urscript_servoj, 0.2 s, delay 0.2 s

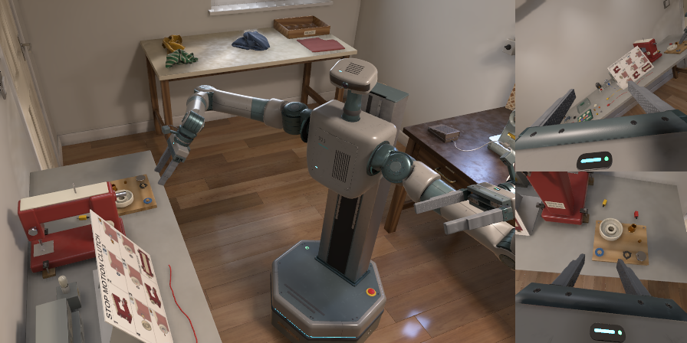R joints 79 75 -68 124 61 -90 71, 582 -479 135, 51 -24 -83, -43 -90 0, 77. L joints 36 80 28 103 -66 77 -32, 487 509 513, 81 -55 -22, -59 -70 -40, 128. Torso joints 584. Base. Camera 1283 722 1149, -58 -56 -59, -71 71 3
servoj([1.3744, 1.3137, -1.1836, 2.1719, 1.0700, -1.5763, 1.2443]) # right
rq_move(101) # right
servoj([0.6228, 1.3933, 0.4831, 1.7918, -1.1606, 1.3490, -0.5550]) # left
rq_move(0) # left
set_torso([0.584])
set_base([0.000, 0.000, 0.0000])

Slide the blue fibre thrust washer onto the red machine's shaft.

servoj([1.3021, 1.2755, -1.2725, 2.0501, 0.9630, -1.4270, 1.2284]) # right
rq_move(162) # right
servoj([0.6253, 1.3990, 0.4776, 1.7890, -1.1561, 1.3451, -0.5564]) # left
set_torso([0.583])
set_base([0.000, 0.000, 0.0003])
